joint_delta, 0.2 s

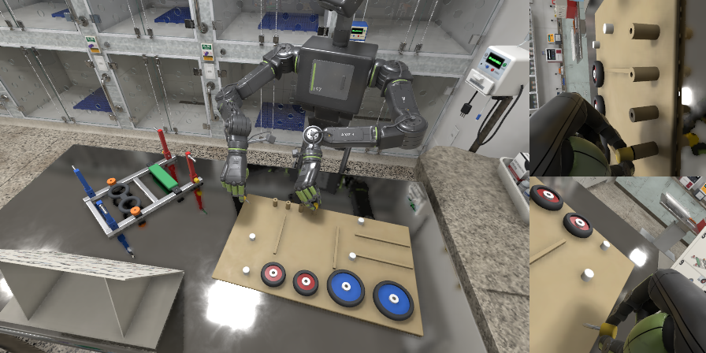R joints 69 28 -60 75 50 -62 26, 666 -123 79, 11 7 -99, 95 29 13, 3, tips 19 33 124, 19 57 126, 7 45 63, -10 43 56, -22 42 51. L joints 83 20 -97 95 27 -88 41, 581 103 53, 29 63 -72, -91 42 1, 2, tips 15 -33 124, 16 -57 125, 7 -43 71, -10 -40 62, -21 -39 57. Torso joints 437. Base. Camera 1176 177 725, -67 -29 -69, -40 92 1

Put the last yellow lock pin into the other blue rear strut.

R508508516496530491490497t502518494i501480491m500500500r500500500l500500500 L511503510509512489491498t501482493i503520491m500500498r500500497l500500498 B500500500
